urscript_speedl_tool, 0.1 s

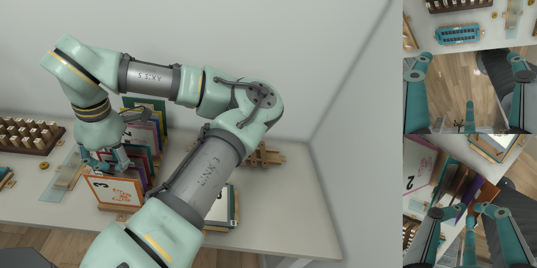R -177 417 310, 0 100 0, -9 0 -100, 17, tips 0 -17 147, 14 8 146, -14 8 147. L -609 267 289, 0 100 0, 95 0 32, 142, tips 0 82 147, 71 -41 147, -71 -41 147. Base. Camera 595, 4 71 70, 100 -5 0

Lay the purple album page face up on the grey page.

speedl(in_tool([-0.001, -0.002, 0.049, 0.00, 0.00, 0.00]), a=5) # right
rq_move(224) # right
set_thumb([0.000, 0.000, 0.000]) # right
set_index([0.000, 0.000, 0.000]) # right
set_middle([0.000, 0.000, 0.000]) # right
speedl(in_tool([0.000, 0.000, 0.000, 0.00, 0.00, 0.00]), a=5) # left
rq_move(0) # left
set_thumb([0.000, 0.000, 0.000]) # left
set_index([0.000, 0.000, 0.000]) # left
set_middle([0.000, 0.000, 0.000]) # left
set_base([0.000, 0.000, 0.00])
